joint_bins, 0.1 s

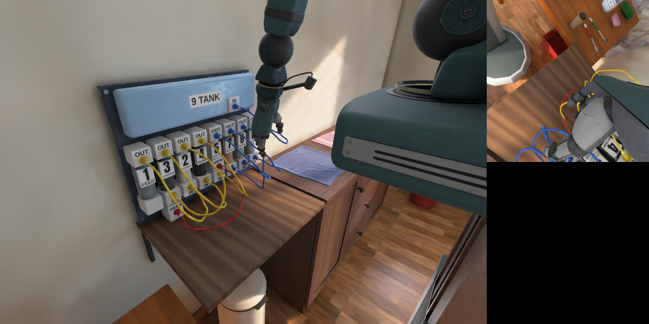R joints -7 24 141 5 -90, 385 5 312, 20 -58 -79, 1 81 -59, 49, tips 15 3 124, 15 91 125, 6 43 75. Torso joints 920. Camera 13 476 550, 64 -62 -45, -70 -71 -2

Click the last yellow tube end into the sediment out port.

done
